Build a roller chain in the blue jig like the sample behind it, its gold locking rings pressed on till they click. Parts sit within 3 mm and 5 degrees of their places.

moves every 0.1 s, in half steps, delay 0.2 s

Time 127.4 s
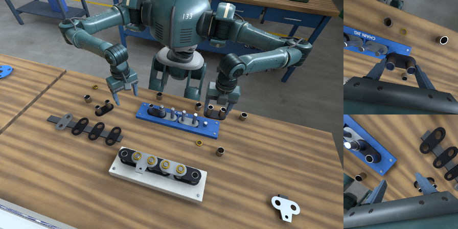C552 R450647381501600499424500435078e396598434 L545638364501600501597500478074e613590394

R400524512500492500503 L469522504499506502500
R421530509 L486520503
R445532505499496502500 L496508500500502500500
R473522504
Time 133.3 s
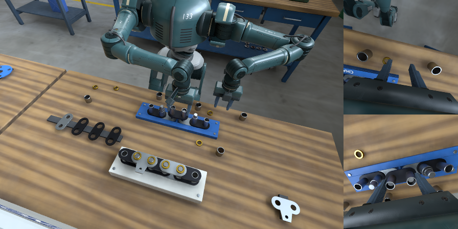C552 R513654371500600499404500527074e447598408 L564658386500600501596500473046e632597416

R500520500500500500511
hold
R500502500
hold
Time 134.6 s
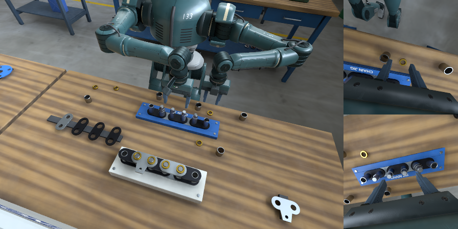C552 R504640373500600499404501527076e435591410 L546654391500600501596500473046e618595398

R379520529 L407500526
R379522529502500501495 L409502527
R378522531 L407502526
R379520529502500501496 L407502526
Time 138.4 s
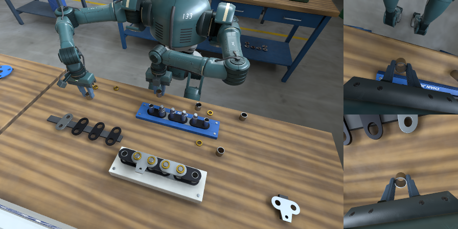C552 R411657396501600500401501513029e380600463 L491655404500600501598500482029e563594376

R614482478500446500500e536492418 L539452425500442500500
R614482478500446500500e540490419 L537460424500442500500
R608484479500448500500e546488420 L539472425498444499500
R596488483500454500500e547496430 L535482430498448499500
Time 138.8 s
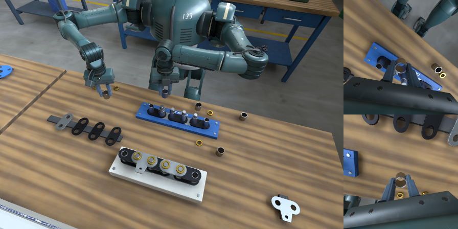C552 R435651391500600499404500473029e387598446 L499643388500600502597500522029e575589377

R568490487500468500500e536496452 L526504448500462500500
R542494494500480500500 L516524468500476500500
R519496496498490499500 L508522484
R506498499
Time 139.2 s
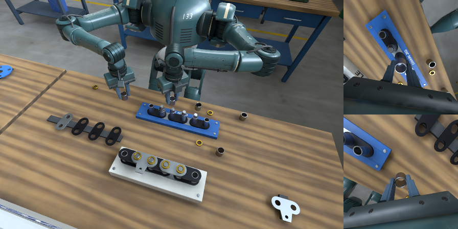C552 R454649388500600499416500446029e395597435 L506642375500600502585499553029e581589378

L499500502498500499500
hold
L498500499500500500500
hold
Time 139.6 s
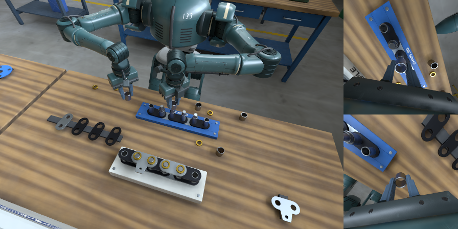C552 R455648388500600499417500444029e395597434 L506644374501600501583499556029e581590378

hold
L500502500
L500508500501500503500
L500522500
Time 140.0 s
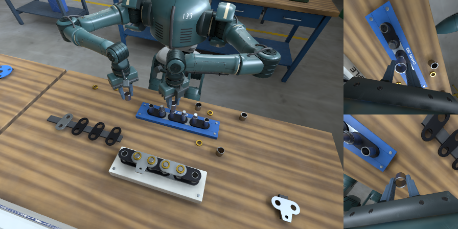C552 R455648388500600499417500444029e395597434 L506644374500600501583499556029e581590378

L500532500
L500532500
L500528500
L500534500
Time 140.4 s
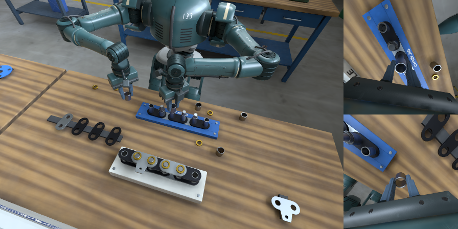C552 R455648388500600499417500444029e395597434 L506650374499600501583500556029e582593378

L500540500
L500536500
L500526500500500500512
L500514500
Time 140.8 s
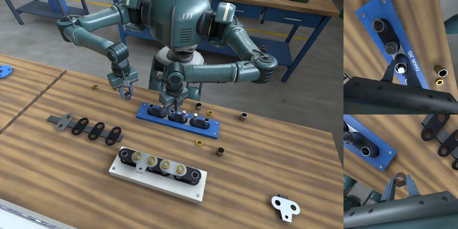C552 R455648388500600499417500444029e395597434 L506657374499600501583500556029e582597378

hold
hold
R503498499 L500496500
R509490497 L500472500
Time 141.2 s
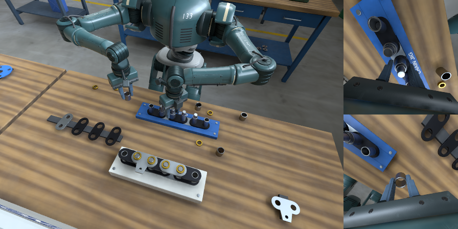C552 R455648388500600499417500444029e395597434 L506659374499600501583500556041e582598378

R520480494 L502444501
R541478488 L515416510
R561484482502500501500 L536412521500500500503e535450513
R572492480 L571462538e566476523
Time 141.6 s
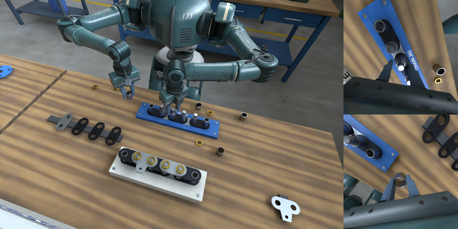C552 R460645386500600499417500444029e399595431 L507648375499600501583500556041e583593379

R578498479 L597522553501500498504e594510534
R573504478 L605554558
R564512482 L597560556
R545518486 L575558546
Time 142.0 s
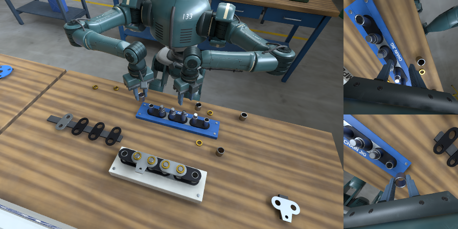C552 R476644382500600500417500444029e411595420 L526648384499600501583500556045e601592386

R524522492 L552552531
R509516497 L525532516
L508510505
hold
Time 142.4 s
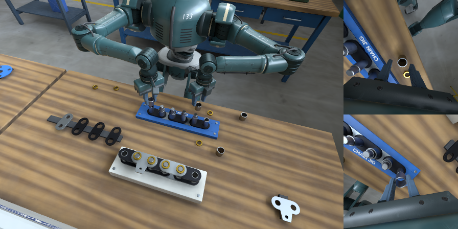C552 R482648380500600500417500444029e417597417 L538658392499600501583500556045e613597393

hold
R500502500501500498500 L499508497
R500506500 L499518497498500499500
R498514499 L501522498
R498524499 L502518501
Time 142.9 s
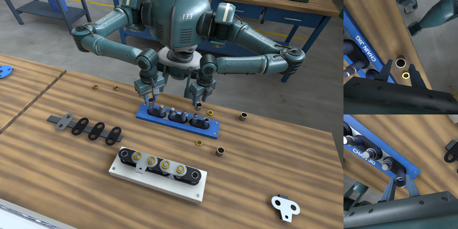C552 R482649380501600500417501444029e417597417 L538660392500600501583499556045e613598393

R500534500 L500518500
R501540498 L500516500
R501536498 L500512500
R500528500500500500511 L500508500500498500474
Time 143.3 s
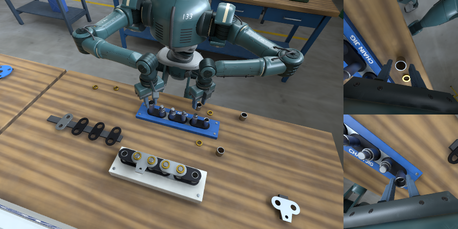C552 R482655380501600500417501444029e417601417 L538664392500600501583499556045e612600393

R500514500
L500500500500500500500
L500500500
hold
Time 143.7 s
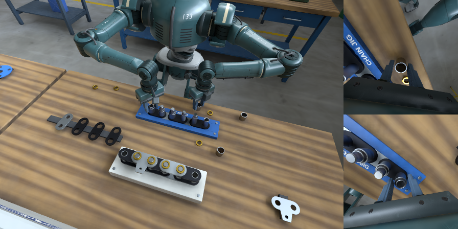C552 R482660380501600500417501444040e417603417 L538665392500600501582499557029e612600393

hold
R500496500 L500496500
R500474500 L500478500
R496448500500502500503 L497456498
R475430494500508500500 L485436483
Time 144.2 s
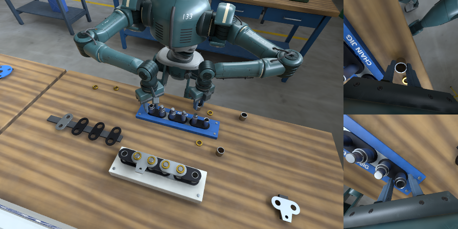C552 R482659380501600500417501444040e417601417 L538664392500600501583499556029e613599393

R448428485500518500505e487478506 L469420466e471460479
R414462475501528498500e452478531 L453422451e456458469
R389502469501536498503 L445432438
R378522464500540500500 L439446432
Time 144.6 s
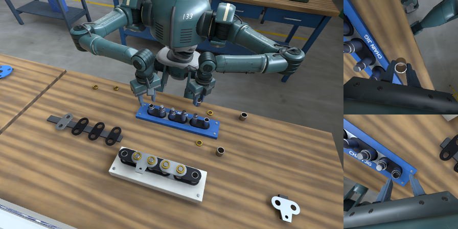C552 R475645377501600500412501452045e411596421 L533650386500600501583500556029e607592389

R378526464500540500503 L441464433
R378526464500540500500 L456496450499500502500
R378524464500540500503 L472524470
R380526465499540502500 L488526485
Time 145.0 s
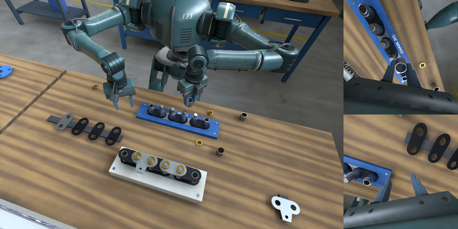C552 R449649370502600500402502479051e400597429 L521640373500600501583499556029e595589383

R382526465499538502503
R386526467500536500500
R395528468500534500500
R416534475500528500500
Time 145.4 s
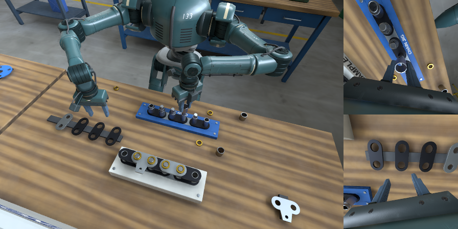C552 R422655362501600500400501509057e396600433 L519644370500600501583500556029e593591382

R443534482499518502500
R470522491499510502500
hold
hold
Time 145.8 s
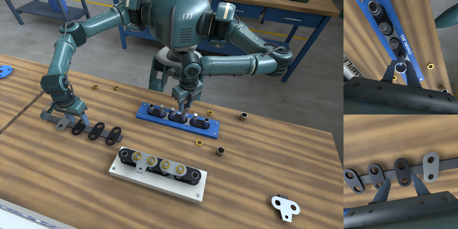C552 R406662358501600500404501527057e398602432 L519644370500600501583500556029e593591382

hold
hold
hold
R500512500 L500504500
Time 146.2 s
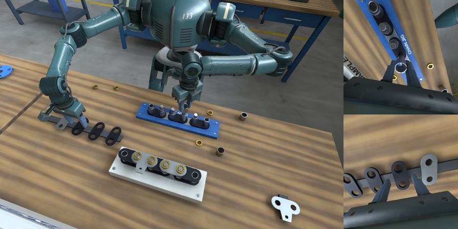C552 R406662358501600500404501527057e398602432 L519644370500600501583500556029e593591382

R500522500499500502500 L501508503
R500520500 L501520503
R500510500 L500530500
R500506500 L500532500
R500506500 L500530500
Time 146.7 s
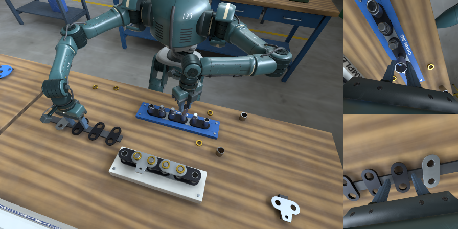C552 R406665358500600499404500527057e398604432 L519647370500600501583500556029e593593382

R500504500 L499534502
L500540500
R501502498 L500536500
R501504498500500500474 L500526500500500500512
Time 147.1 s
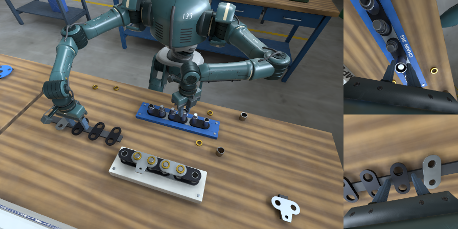C552 R405666358500600499404500527057e398604432 L519654370500600501583500556029e593596382

L500514500
L500504500
hold
hold
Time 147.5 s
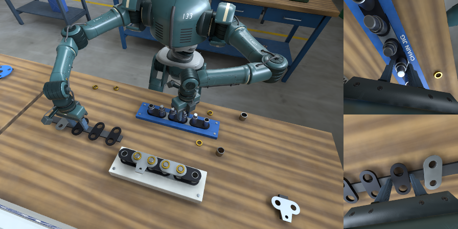C552 R406667357500600499404500527042e398604432 L519659370500600501583500556041e593598382

hold
R503496502 L500496500
R516474505500492500500 L500484500e498486499
R532452509498482499500 L500466500
R566446516500464500500 L502442501
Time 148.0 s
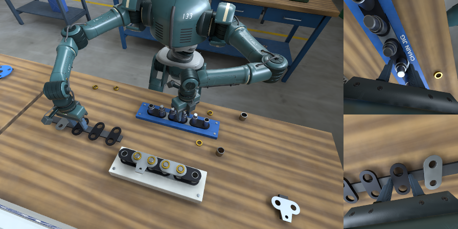C552 R406666358500600500404500527042e397604433 L519658370500600501583500556041e593597382

R594452525500448500500 L508426495
R610462528500440500500 L527440472
R614470530500438500500 L549464446500500500503
R616476530502438501500 L562494433
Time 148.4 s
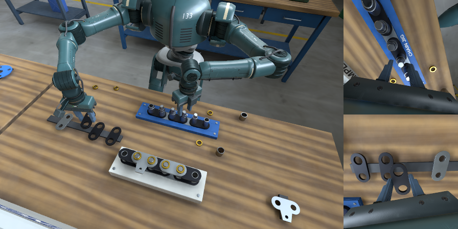C552 R422656362500600499400500496042e397600433 L520646369500600501583500556041e595591383

R618476528500438500500 L567514429
R618476528500438500500 L570526428
R615476529500438500500e541484462 L568528432
R616476530500436500500e548482459 L566528431e519504512
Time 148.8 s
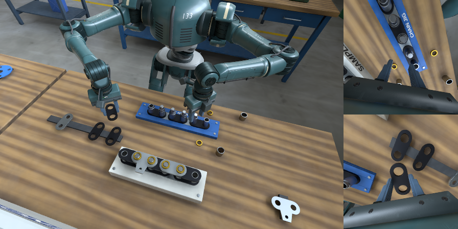C552 R448650368500600499412500452042e403598427 L533645355499600501583500556044e603593386

R615476529500438500500 L565528432498500499503
R609482527503442499500 L559526438
R601490524500446500500 L552530445
R581508519500456500500 L539532458
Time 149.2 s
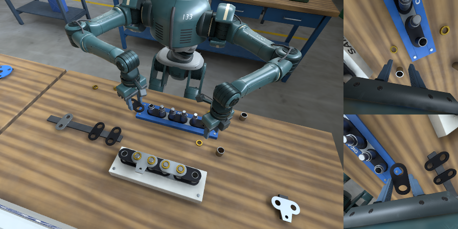C552 R473645374500600499444499417042e414595419 L547651340500600501583500556047e605594388

R556522512500470500500 L527532472
R527518506501486498500 L511518486
R508506503 L502506497
hold
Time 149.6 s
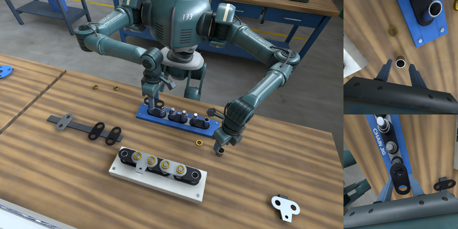C552 R488647378500600499470500405042e422596414 L555658332500600501583500556047e605597388

R500500500500500500500 L500500500
R500500500 L501502498
R500504500 L500510500
R500508500 L502520501
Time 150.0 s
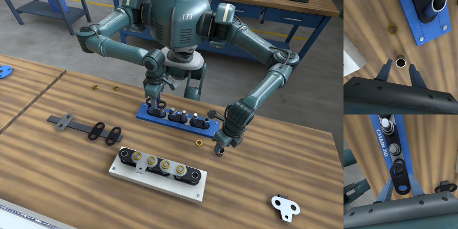C552 R489648378501600500471500404042e422596414 L555658332500600500583500556047e605597388

R500516500 L502522501503500499500
R501524498 L503520499
R500524500 L500518500500500500500
R500518500 L499516502
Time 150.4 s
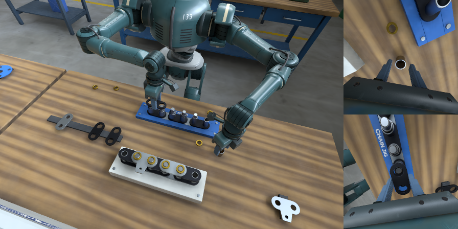C552 R489650378501600500471500404042e422598414 L555662332500600502583499556047e604599388

R500514500 L499512502
R500514500500500500510 L500508500500500500473
hold
hold
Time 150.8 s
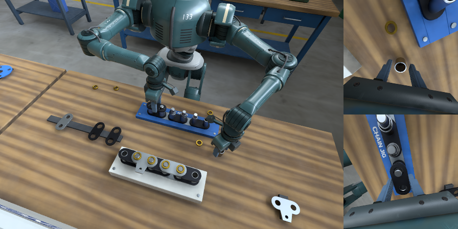C552 R489655378501600500471500404042e422600414 L555665332500600501583499556047e604600388

hold
hold
hold
R498496499500502500500 L500498500
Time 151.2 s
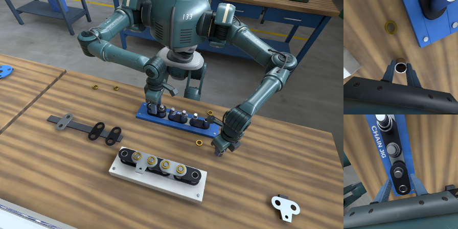C552 R489655378501600500471500404052e422600414 L555665332500600501583499556029e604600388

R491472496500506500500 L500484500
R478450490500516500500 L498466503
R445460479500538500500 L488448516
R413482465500560500503 L477438533
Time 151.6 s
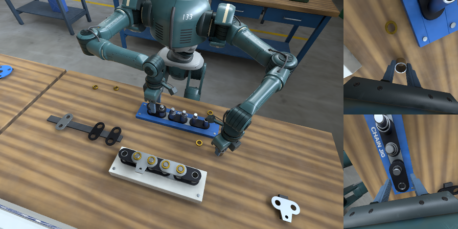C552 R486650377501600500465500406052e421597415 L555662332500600501583499556028e605599388

R397504460500570500500 L465440547
R396516459500572500500 L458448558
R397522457500574500500 L453456565
R395520456500574500500 L453460570
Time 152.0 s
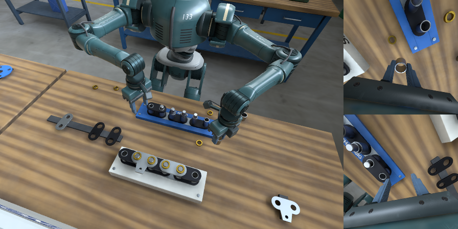C552 R466649369501600499425500433055e411597421 L548650342500600501583499556028e607594389

R397520457500572500500 L453466570
R395522456500572500503 L451470568e493482496
R397524457500572500500 L453480565e485480493
R402528461500568500500 L458492558e484488492
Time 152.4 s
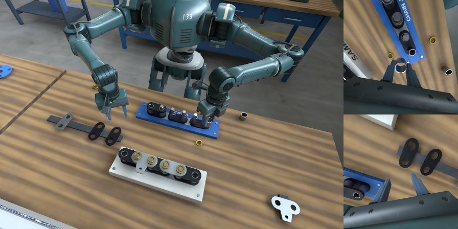C552 R443654359501600500402501483058e405599425 L538642357500600501583499556028e606591389

R423538467500554500500 L470510543502500501500e490504494
R447538475499538502500 L481520526
R474528488499520502500 L491518513
hold
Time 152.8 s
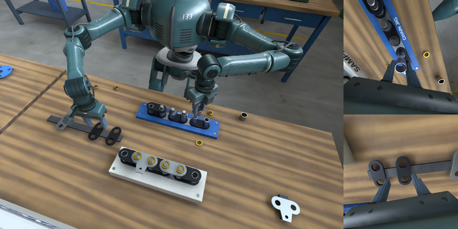C552 R426661352501600500403501524058e406602425 L531643366500600501583499556028e604590387

L500500500
hold
hold
hold
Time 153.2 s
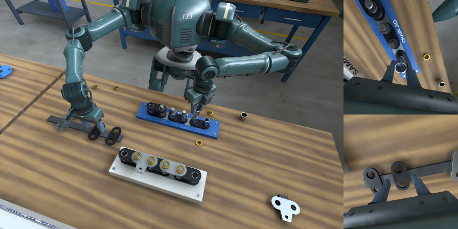C552 R425662352500600499404500527058e406603425 L531644367500600501583499556028e603591387

R500510500 L500504500
R500518500 L500508500
R502518501 L500520500
R500510500 L500530500
R500506500 L500532500
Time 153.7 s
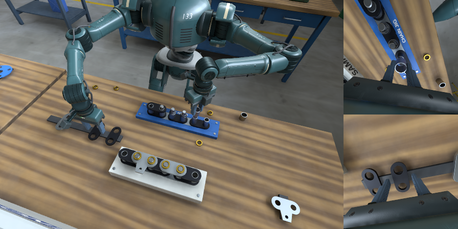C552 R425665352500600499404501527058e406604425 L531646367500600501583499556028e603592387

R500504500 L500530500
R500504500 L500534500
R500504500 L500538500
L500536500
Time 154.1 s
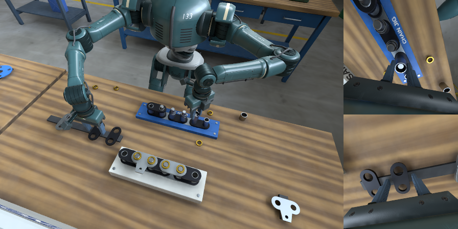C552 R425666352500600499404501527058e406604425 L531653367500600501583499556028e603595387

R500502500498502499473 L500526500497500501512
R500502500 L500514500
R500502500500500500500 L500504500500500500500
L500500500
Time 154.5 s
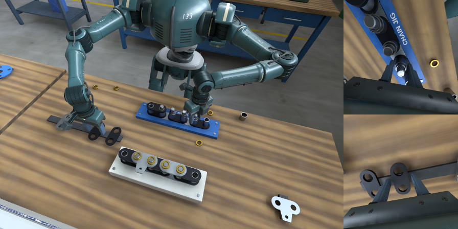C552 R425667352501600499404501528046e406605425 L531659367500600500583500556041e603597387

hold
hold
R503496499500498500500 L500496500
R512474503500492500500 L500480500
R531448508500484500500 L500460500
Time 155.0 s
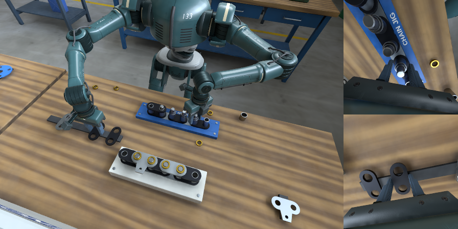C552 R425667352501600499404501527042e406605425 L531659367500600501583500556040e603597387

R567440514500466500500 L503434502
R600448522500450500500 L514420504
R619460526500440500500 L548438510
R623468527500436500500 L585470516500500500503
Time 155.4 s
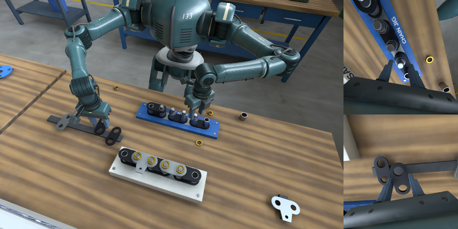C552 R439656355501600499400501503042e407600424 L532646367500600501583500556040e605592388

R625474528500436500500 L602502518e581500566
R626476526500436500500 L606520520
R623478527500436500500 L603526521
R623476527500436500500 L604528519
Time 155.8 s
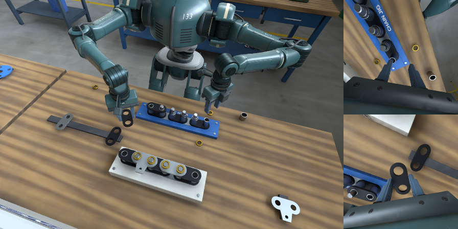C552 R466650361501600499410500457042e416598418 L552644371499600500583500556043e621592401

R623474527500436500500 L604528519
R623476527500436500500 L604528519
R619484526500440500500 L595530518500500500503
R611492524498444499500 L585532516
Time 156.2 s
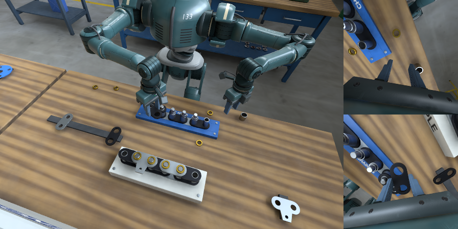C552 R492645367501600500441500419042e431595411 L575650375499600500583500556043e634596421

R585510516498456499500 L565532513
R557524511500470500500 L544532509
R527520506501486498500 L521520504
R508508503
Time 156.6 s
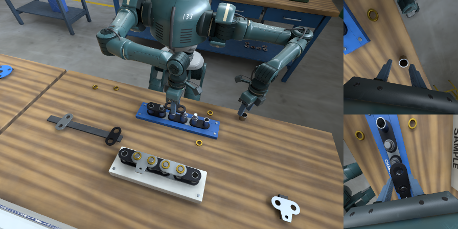C552 R512646371501600499471500404042e446595408 L589657378499600500583501556046e639597434

R500500500500500500500
R500500500
hold
hold
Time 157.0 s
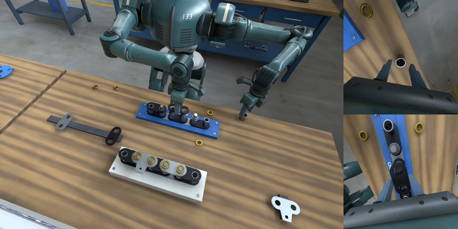C552 R513647371501600499473500404042e447596408 L590658378499600500583500556046e639597435

hold
R500502500 L500510500501498498500
R500508500 L500520500
R500518500 L500524500
R500524500 L500520500
